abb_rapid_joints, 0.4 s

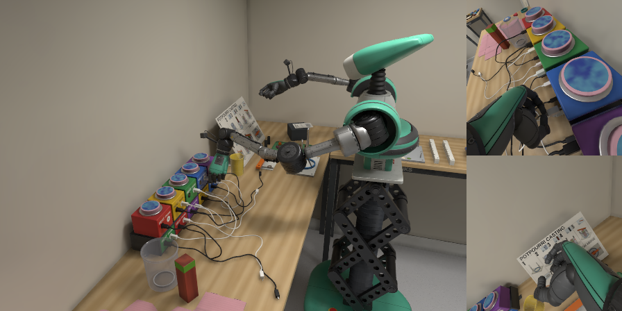R joints 61 78 -48 120 59 -49 115, 551 -243 362, 51 72 -47, 76 -63 -16, 16, tips 17 25 107, 17 69 108, 7 44 74, -10 40 66, -21 39 60. L joints 66 19 -54 55 29 -97 123, 643 223 105, 24 -23 -94, 6 -97 25, 0, tips 16 -39 107, 19 -54 109, 7 -45 63, -10 -43 56, -22 -42 50. Torso joints 345. Base. Camera 49 1494 895, 33 -84 -43, -94 -35 -4
T_ROB_R: MoveAbsJ [60.8,77.6,-47.5,119.5,58.6,-49.1,115.4], vmax, fine, tool0;
T_ROB_R: g_MoveTo 16.0;
T_ROB_R: Set_thumb [17.4,25.3,106.6];
T_ROB_R: Set_index [17.2,68.5,107.8];
T_ROB_R: Set_middle [6.6,44.0,74.3];
T_ROB_R: Set_ring [-9.9,40.2,66.1];
T_ROB_R: Set_little [-21.4,39.3,59.9];
T_ROB_L: MoveAbsJ [65.9,18.6,-54.3,54.9,29.2,-96.7,123.2], vmax, fine, tool0;
T_ROB_L: g_MoveTo 0.0;
T_ROB_L: Set_thumb [15.8,-38.6,107.1];
T_ROB_L: Set_index [19.0,-53.6,108.9];
T_ROB_L: Set_middle [6.7,-45.3,62.7];
T_ROB_L: Set_ring [-9.9,-43.4,55.6];
T_ROB_L: Set_little [-21.9,-41.8,50.5];
Set_torso [344.8];
Set_base [0.0,0.0,0.0];

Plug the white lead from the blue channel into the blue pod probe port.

T_ROB_R: MoveAbsJ [60.9,77.2,-47.6,119.1,58.6,-49.2,115.2], vmax, fine, tool0;
T_ROB_R: g_MoveTo 16.1;
T_ROB_R: Set_thumb [17.4,25.1,106.6];
T_ROB_R: Set_middle [6.6,44.0,74.4];
T_ROB_R: Set_ring [-9.9,40.2,66.2];
T_ROB_R: Set_little [-21.2,39.3,60.0];
T_ROB_L: MoveAbsJ [67.3,16.9,-54.4,51.0,28.9,-95.2,122.0], vmax, fine, tool0;
T_ROB_L: Set_thumb [18.8,-53.6,98.0];
T_ROB_L: Set_index [21.7,-39.5,98.9];
T_ROB_L: Set_middle [6.6,-44.6,63.6];
T_ROB_L: Set_ring [-10.1,-42.8,55.3];
T_ROB_L: Set_little [-21.5,-41.8,50.4];
Set_base [-0.1,0.0,0.0];
